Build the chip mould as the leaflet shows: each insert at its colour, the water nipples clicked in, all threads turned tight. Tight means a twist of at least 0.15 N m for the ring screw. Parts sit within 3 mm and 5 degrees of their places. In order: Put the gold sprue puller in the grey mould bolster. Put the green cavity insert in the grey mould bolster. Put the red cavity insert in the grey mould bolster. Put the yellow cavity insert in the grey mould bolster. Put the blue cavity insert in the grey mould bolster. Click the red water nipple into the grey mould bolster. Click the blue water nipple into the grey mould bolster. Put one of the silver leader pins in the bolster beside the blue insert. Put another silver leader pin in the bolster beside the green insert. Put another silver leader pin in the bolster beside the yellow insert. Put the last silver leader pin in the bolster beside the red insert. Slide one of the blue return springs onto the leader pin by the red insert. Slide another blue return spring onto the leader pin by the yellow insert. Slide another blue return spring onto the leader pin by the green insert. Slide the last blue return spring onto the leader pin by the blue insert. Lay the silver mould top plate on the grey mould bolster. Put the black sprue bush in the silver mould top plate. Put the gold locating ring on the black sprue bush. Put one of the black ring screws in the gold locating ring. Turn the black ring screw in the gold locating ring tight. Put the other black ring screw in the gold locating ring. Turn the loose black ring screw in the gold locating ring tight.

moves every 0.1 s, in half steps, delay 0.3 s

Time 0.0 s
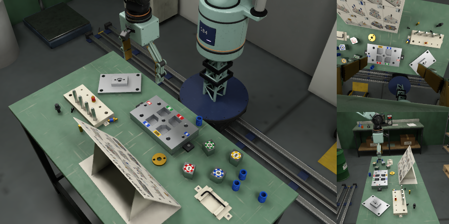C548 R472724508500600500434500575176e523579596

hold
B500503500
B500510500
B500521500
B500532500
B500541500
B500549500
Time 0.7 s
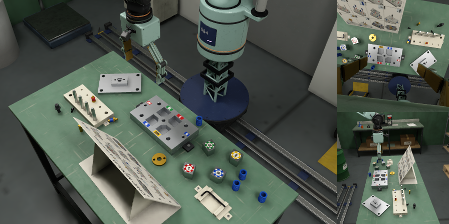C548 R475724505500600500434501575176e525579593

B500556500
B500561500
B501564500
B501566499
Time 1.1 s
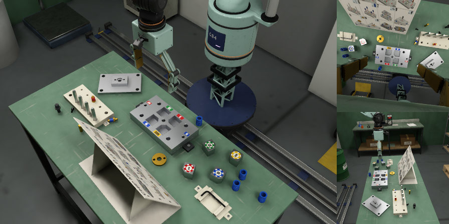C548 R488724490500600500434500575176e538579579

B500565499
B500563500
B500559500
B500554500
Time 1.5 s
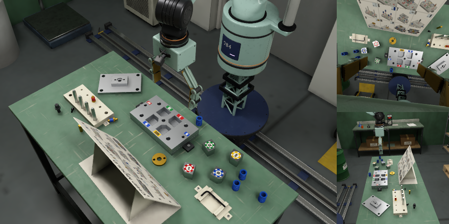C548 R506724470500600500434500575176e556579558

B500546500
B500538500
B500528500
B500518500
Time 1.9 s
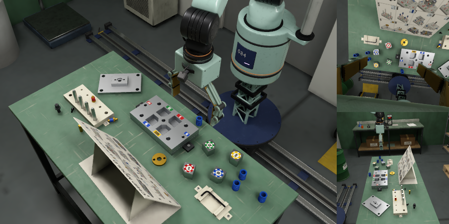C548 R521724452500600500434500575176e572579541

hold
hold
hold
R486494505500500500460 B500501500
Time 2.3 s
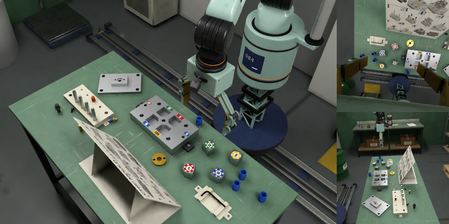C548 R527724446500600500434499575176e578579534

R469490511500500500460
R440502524500500500460
R417520533500500500460
R403534536500500500460
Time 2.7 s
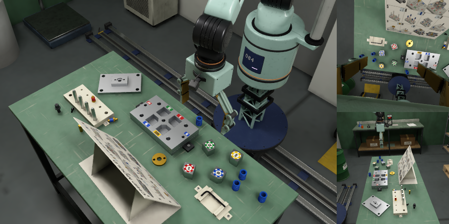C548 R524722447500600500434499575171e576579535

R401538536500500500460
R403544538500500502460
R403546538500500502460
R403544538500500502460
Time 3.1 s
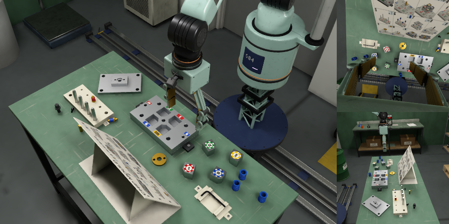C548 R502729455501600501433500575107e565584536

R403544538498500504460
R405546538498500504461
R405544538
R403546536
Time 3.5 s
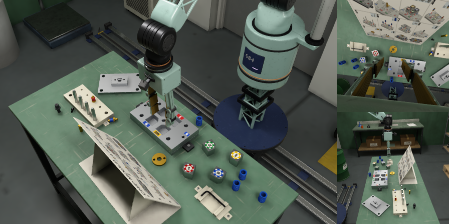C548 R484738462502600500433501575056e551591537

R403546538
R403544538
R405546538
R405546538
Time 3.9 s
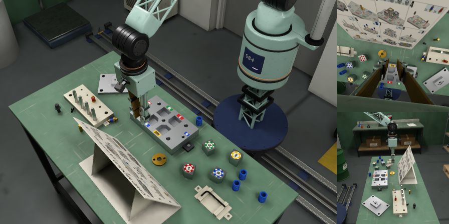C548 R464747470502600500433501575032e537600538

R403546538
R403546536
R403544536
R403544536
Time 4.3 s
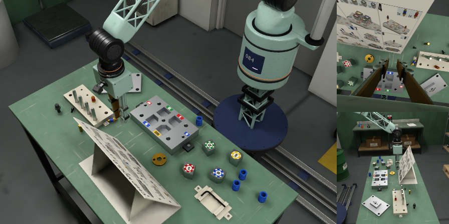C548 R444757478502600500433501574032e523612540

R403546536
R403548536
R405550536
R409550536
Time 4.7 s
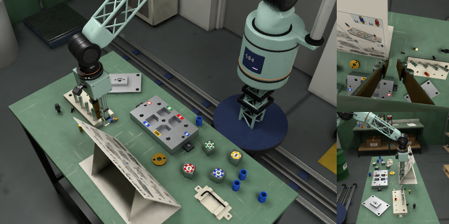C548 R424766486502600500433501575032e510626543

R417552531
R436548523
R455540515
R475526509
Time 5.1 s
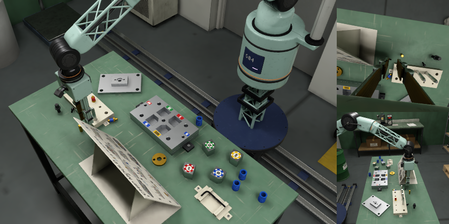C548 R405776493502600500433501575032e497644546

R488516503
R496510498
R498508498
hold
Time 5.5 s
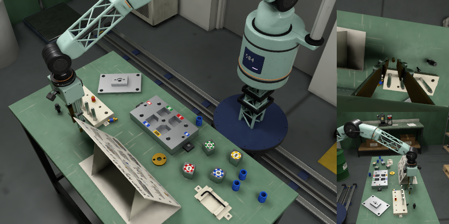C548 R399782495501600500433501575032e493651548

hold
hold
R500514500500500500497
R500528500500502500500
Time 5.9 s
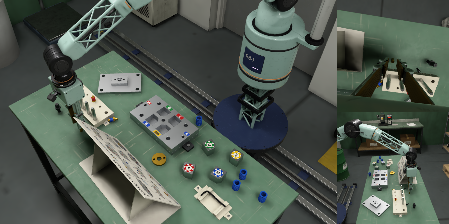C548 R398783495500600500433500575032e493651547

R500532500
R500522500
R500510500
R500508500
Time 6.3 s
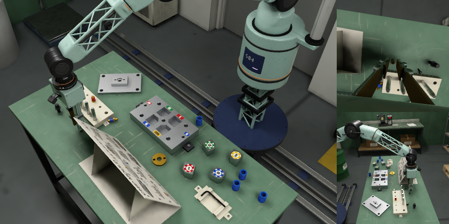C548 R398788495500600500434500575029e492654547

hold
hold
R500500500500500500471
hold
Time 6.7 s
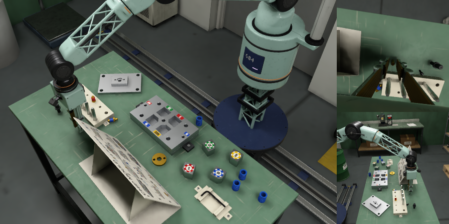C548 R398790495500600500434500575029e492655547

hold
hold
hold
hold
hold
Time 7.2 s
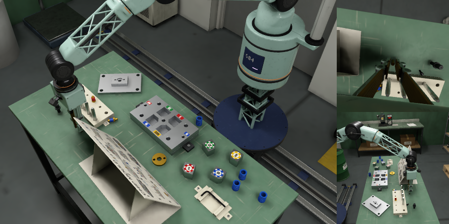C548 R398790495500600500434500575013e492655547

hold
R500490500
R502476500
R514448501
R532430501
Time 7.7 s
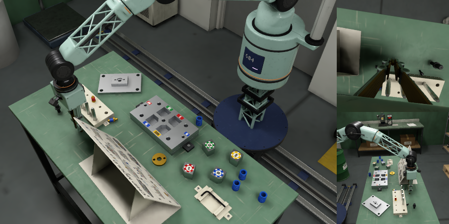C548 R398789495500600500434500575012e492654547

R565428503
R589446505
R607466505
R611480505
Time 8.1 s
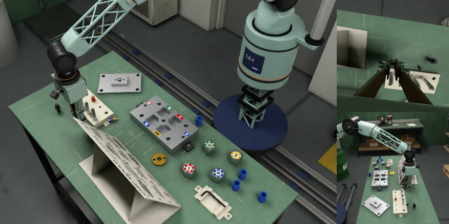C548 R405777496499600499434500575012e498640548

R613490504
R613496504
R613498504
R613498504
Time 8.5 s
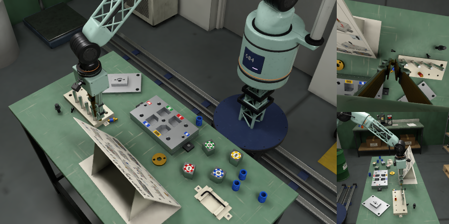C548 R428772497497600499434499575012e511619548

R613496504
R615498504
R615500504
R613500504
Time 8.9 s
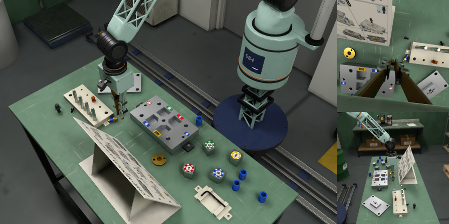C548 R452772498498600499434499575012e524605548

R611502505
R605508503
R583514504
R559518502
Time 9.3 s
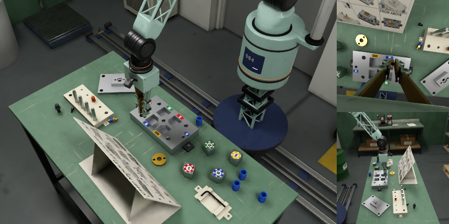C548 R476772499498600499434499575012e535595547

R534518500
R516516498
R506512499
hold
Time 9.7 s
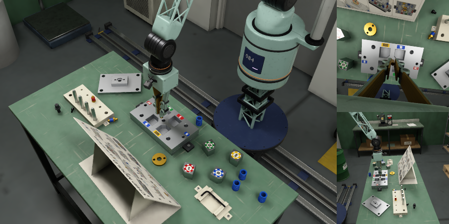C548 R489775500499600500434499575012e541593544

R500502500
hold
hold
hold
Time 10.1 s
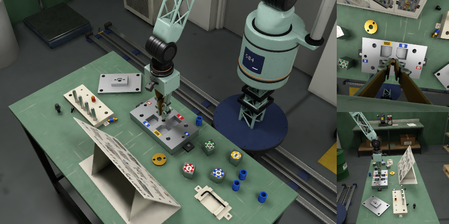C548 R490776500500600500434500575012e540594544

hold
R500502500
R500506500
R498510500
R500510500
R500510500
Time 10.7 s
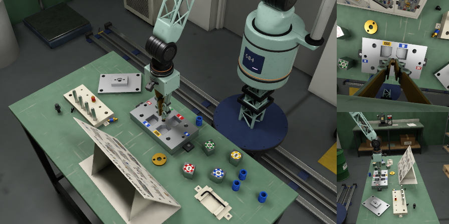C548 R490777500500600500434500575012e540594543

R500512500
R500514500
R502514502
R502512502
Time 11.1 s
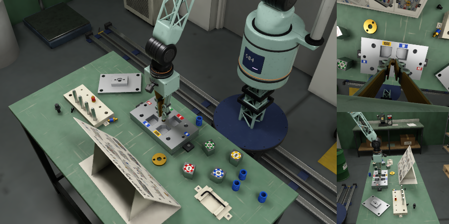C548 R490779500500600500434500575012e538596543

R500510502
R500512502
R502512502
R502512502
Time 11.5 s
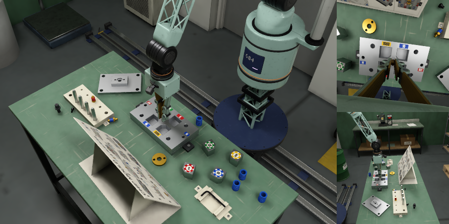C548 R490782500499600500434500575012e537597542

R502512502
R502514502
hold
R500500500500500500500
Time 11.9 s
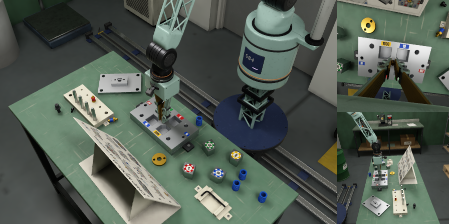C548 R490784500499600499434500575012e536599541

hold
hold
hold
hold
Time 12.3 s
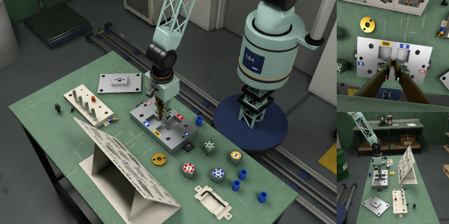C548 R490785500499600500434500575012e536599540

hold
R502500502500500500510
R502500502500500500507
hold
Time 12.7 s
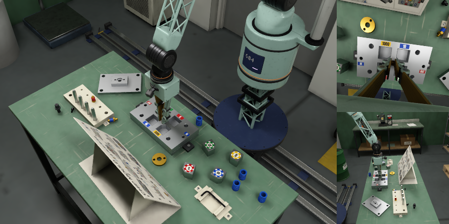C548 R490785500500600500434500575012e536599540

hold
R500500500
R500486500
R502466498500500500540
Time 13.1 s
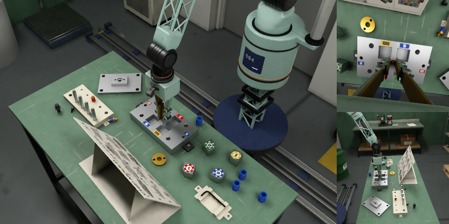C548 R490785500499600500434500575019e536599541

R522454484500502500540
R550456463500506498540
R575472448502510498538
R582484441502512500500
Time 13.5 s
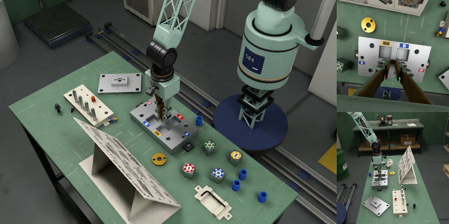C548 R491780500499600499434500575021e540595542

R588494437500514500500
R588500437500512498500
R588502439500512498500
R588504437500512496500
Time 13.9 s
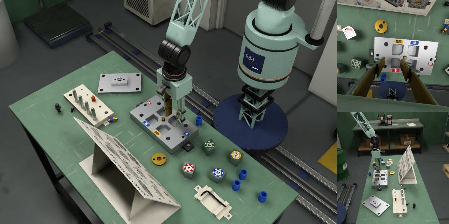C548 R506775489499600500440499580064e552591535

R586508439498512496500
R581512443498512496500
R564516455498510498500
R545518469498506498500
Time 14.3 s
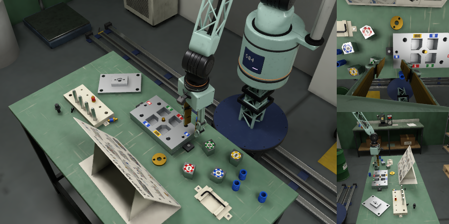C548 R525775476499600501448499585064e563591526

R526518481
R513514491
R504508496
R500506500
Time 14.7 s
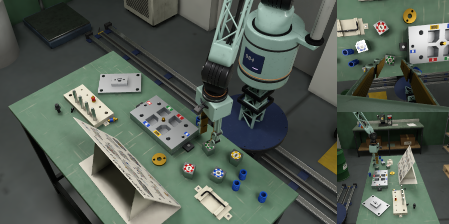C548 R537779467499600501453499588064e569594520

R500504500
hold
hold
R500514498500502498497
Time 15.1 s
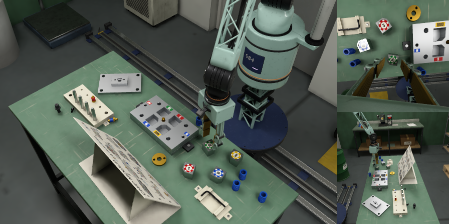C548 R538780467500600500453500588064e569595519

R500526498
R498532498500502500500
R500526500
R500518500500500500497
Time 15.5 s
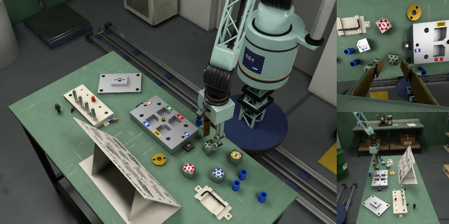C548 R538782466501600500454500589064e568597518

R500512500500500500500
R500506500
R500504500
hold
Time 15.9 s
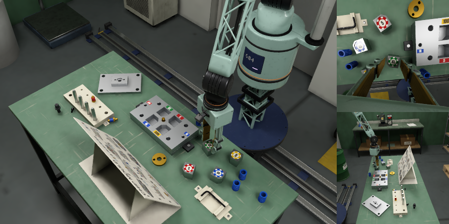C548 R538787466501600500454500589061e566600515

hold
R500500500500500500460
R500500500500500500460
R500500500500500500460
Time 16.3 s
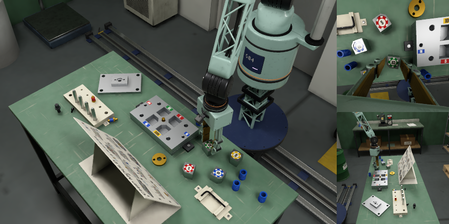C548 R538788466501600500454500589061e566600515

R500500500500500500460
R500500500500500500460
R500500500500500500490
R500500500500500500490
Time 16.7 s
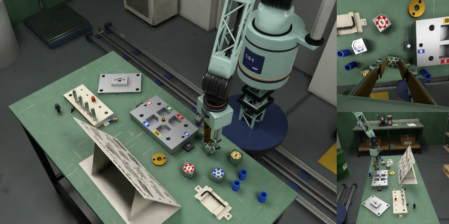C548 R538788466501600500454500589045e566600515

R500500500500500500490
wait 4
R500492500
R500476502
R493446507498506500500
R482420516498514500500
R462412536500530500500
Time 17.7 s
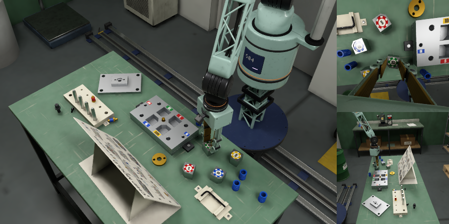C548 R538787466501600500454500589045e567599516

R443424556502546500500
R427450572502556498500
R419472577500562500500
R416488579500564500500
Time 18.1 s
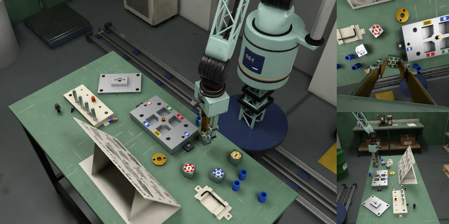C548 R529769475500600499479501598045e567588529

R418492581502566502500
R416498581504566502500
R418502579504566502500
R418506579502564502500
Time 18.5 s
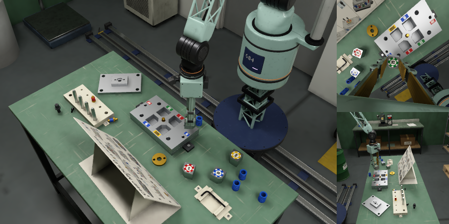C548 R514767489501600498520502598045e556585541

R423512574502560502500
R440520560502548502500
R458524541502534502500
R478520522502518504500
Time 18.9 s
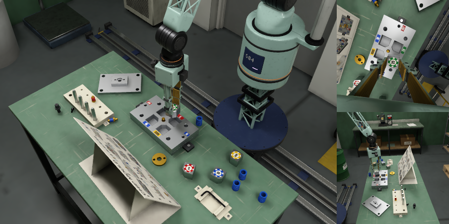C548 R497769506502600498562501578045e545586550

R491514509502508504500
R498508502
R500504500
hold
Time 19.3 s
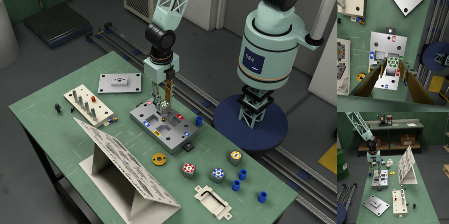C548 R490774512501600499575501567045e539589552

R500498498
hold
R500496500
hold
R500498500500502500500
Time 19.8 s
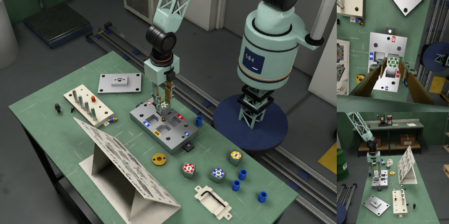C548 R490775511500600499575500567045e539590551

R500502498
R500506498
R500506500502500500500
R500508502
R502508500
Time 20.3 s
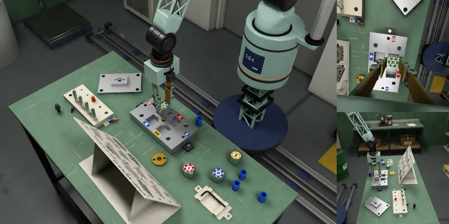C548 R490776511500600499575500566045e538591550

R502508500
R500510500
R500510500
R500508500
